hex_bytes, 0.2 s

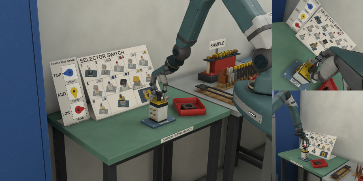R 105 611 1589, 1 100 -1, -64 1 76, 31, tips 15 21 124, 26 67 125, 5 68 125. Base. Camera 757, 0 36 93, 100 0 0

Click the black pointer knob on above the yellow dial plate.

8008008008008008009C77FD7A080980784F8087FD843808800800800
